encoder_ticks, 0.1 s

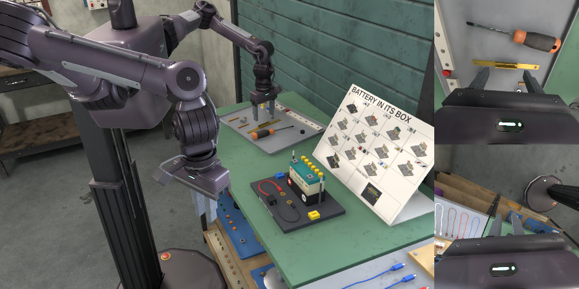R joints 5 131 -14 121 -61 31 62, 355 -429 294, 0 0 -100, -87 50 1, 21. L joints 98 78 -126 97 -62 -2 -120, 395 454 61, 0 0 -100, -74 -68 0, 75. Torso joints 840. Base. Camera 530 -984 814, -21 83 -52, 98 19 -8
2104,3541,1893,3420,1354,2406,2751,21,3165,2939,614,3147,1342,2030,684,75,840,0,0,2048

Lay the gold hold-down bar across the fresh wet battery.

2103,3540,1893,3419,1354,2405,2751,21,3085,2927,670,3126,1364,2023,677,75,840,0,0,2048
